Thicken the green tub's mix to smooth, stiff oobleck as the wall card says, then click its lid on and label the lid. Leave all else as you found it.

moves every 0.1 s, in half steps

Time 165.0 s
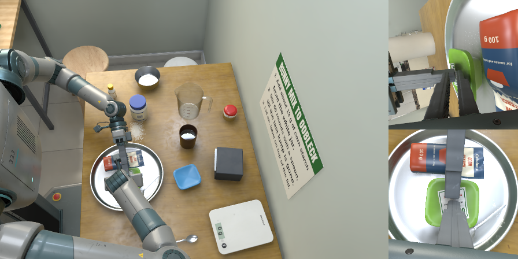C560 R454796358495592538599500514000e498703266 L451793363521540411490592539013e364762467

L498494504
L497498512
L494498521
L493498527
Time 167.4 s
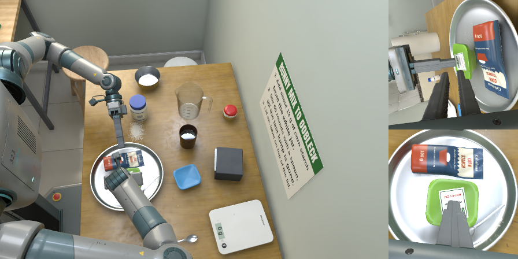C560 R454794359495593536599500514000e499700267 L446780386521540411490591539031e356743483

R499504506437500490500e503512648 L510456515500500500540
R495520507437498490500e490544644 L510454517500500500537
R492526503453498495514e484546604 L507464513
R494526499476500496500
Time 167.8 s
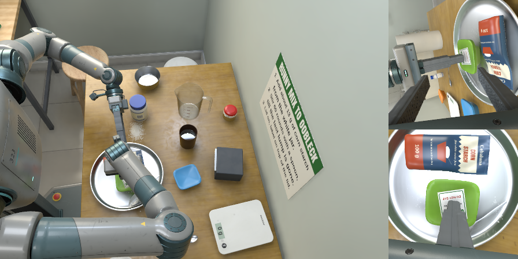C560 R453796360499600504599501515006e498704289 L448773389521541411490591540090e357739486

R497520494
R498510496498500498500
R498502496
R498490496
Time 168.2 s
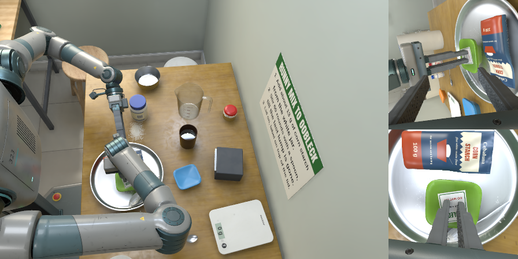C560 R453797360500600500599500515014e498705292 L448772389521541411490591540090e358739486

R498478500 L500498500
R495476511
R492486523
R490504525
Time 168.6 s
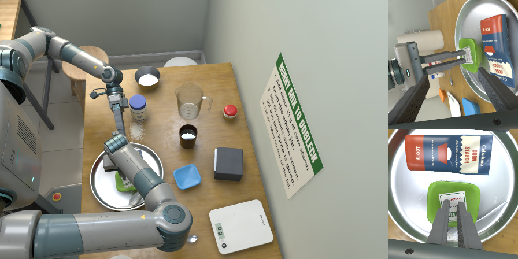C560 R453794362500600500599500515014e498704294 L448772389521541411490591540090e358739486

R494518521
R495524511
R498522502
hold
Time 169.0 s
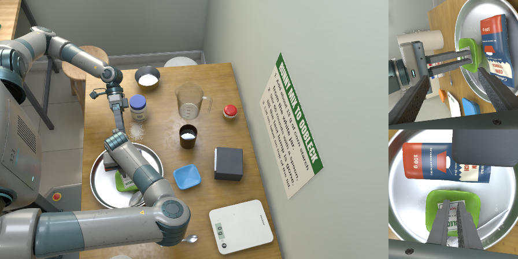C560 R452797365500600499599500515014e497706297 L448772389521541411490591540090e358739486

R498506496
R498492496
R498474496500500500540
R497446494500500500540
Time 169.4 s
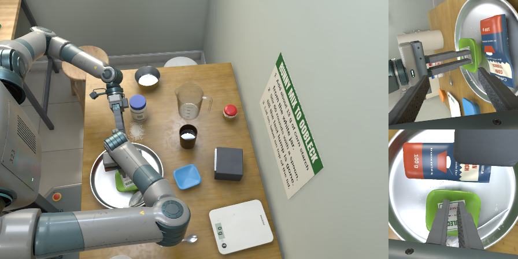C560 R452796364500600499599500515029e497706297 L448772389521541411490591540090e358739486

R493422489500500500540
R479412468500500500536e516440482
R465412449e514442479
R455420436e513450473
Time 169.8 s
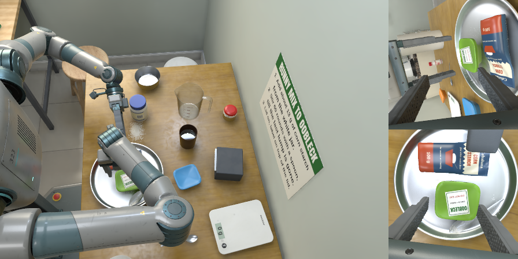C560 R449782360500600500599500515090e499697295 L448772389521541411490591540090e358739486

R455428434e510458475
R462446445e508468479
R474462462e505476487
R484480479
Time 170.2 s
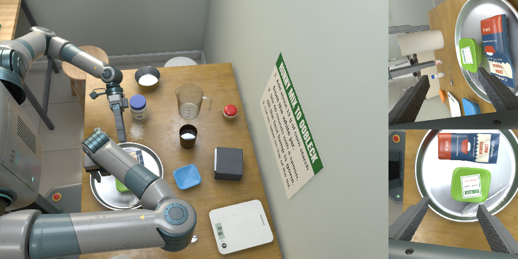C560 R443772351500600500599500515090e501691291 L448772389521541411490591540090e358739486

hold
hold
hold
hold
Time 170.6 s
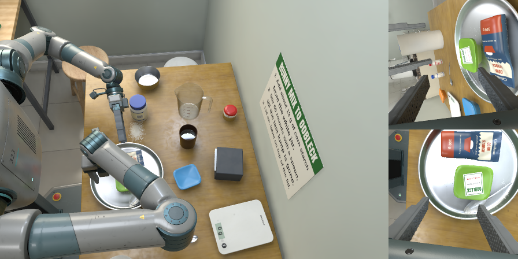C560 R442771350500600499599500515090e501690291 L448772389521541411490591540090e358739486

hold
hold
hold
hold
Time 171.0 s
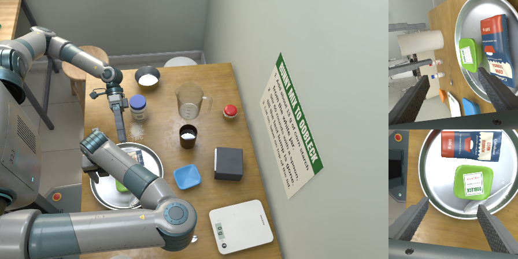C560 R442771350500600499599500515090e501690291 L448772389521541411490591540090e358739486

hold
hold
hold
hold
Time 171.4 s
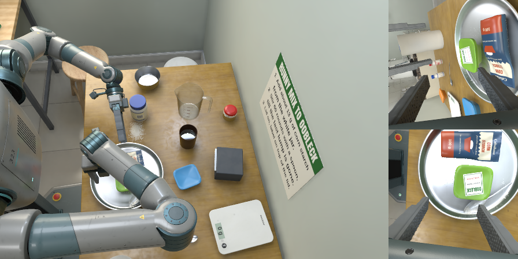C560 R442771350500600499599500515090e501690291 L448772389521541411490591540090e358739486

hold
hold
hold
hold
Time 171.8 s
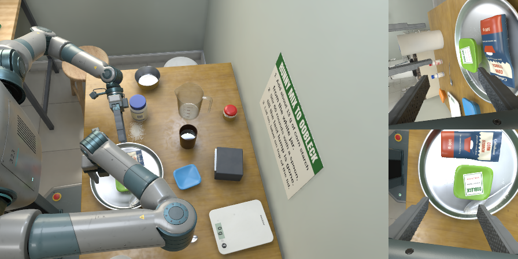C560 R442771350500600499599500515090e501690291 L448772389521541411490591540090e358739486

done
